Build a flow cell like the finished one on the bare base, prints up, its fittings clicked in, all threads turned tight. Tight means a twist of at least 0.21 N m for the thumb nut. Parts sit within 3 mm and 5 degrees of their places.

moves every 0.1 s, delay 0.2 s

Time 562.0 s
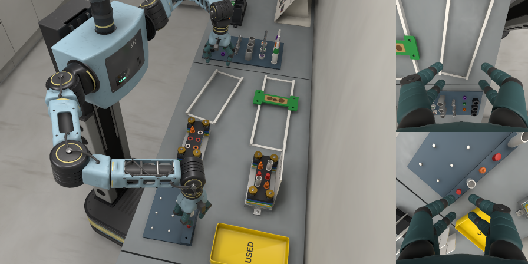C549 R500755390500600501579500562023t518480631i519520631m481519631r481481631e424688390 L526736559500600500403500523067t519541631i519459631m481459631r481541631e487693624

hold
hold
hold
hold
hold
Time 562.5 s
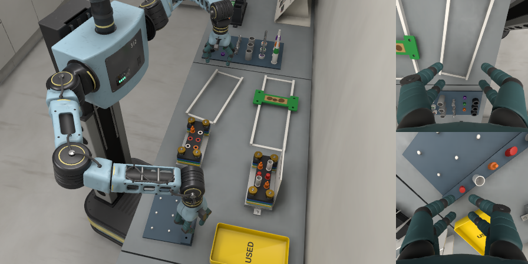C549 R500760388500600500575500566023t518480631i519520631m481519631r481481631e424690390 L526736559500600500403500523067t519541631i519459631m481459631r481541631e487693624

R499499501
R500499502
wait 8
R497508501
R496517501
R496524501
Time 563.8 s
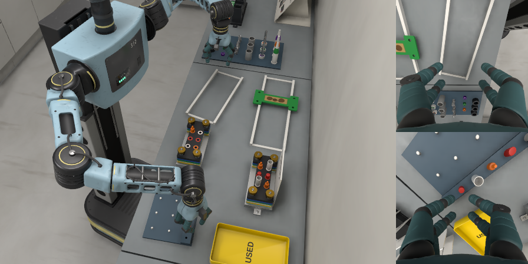C549 R500760388500600500575500566023t518480631i519520631m481519631r481481631e425690390 L526736559500600500403500523067t519541631i519459631m481459631r481541631e487693624

R498525501
R499521501
R499516501
R499509500
hold
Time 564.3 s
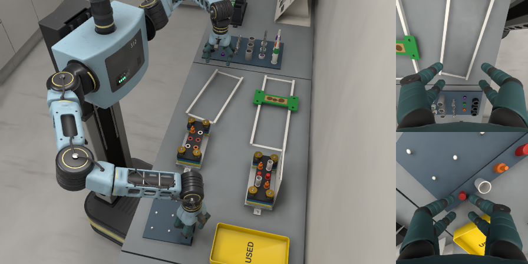C549 R499768388500600500575500566023t518480631i519520631m481519631r481481631e425693391 L526736559500600500403500523067t519541631i519459631m481459631r481541631e487693624

hold
Rt500504500i500495500m500496500r500504500
hold
Rt500504500i500495500m500496500r500504500
Rt500504500i500495500m500496500r500504500
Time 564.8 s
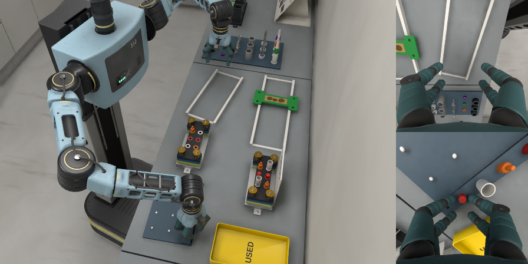C549 R499771388500600500575500566019t518482631i519517631m481518631r481482631e426694391 L526736559500600500403500523067t519541631i519459631m481459631r481541631e487693624

Rt500504500i500496500m500496500r500504500
Rt500501500i500498499m500498500r500501500
Rt500503499i500493497m500495498r500505498
Rt500504498i500491496m500494497r500506497
Rt500506498i500491497m500493498r500507498
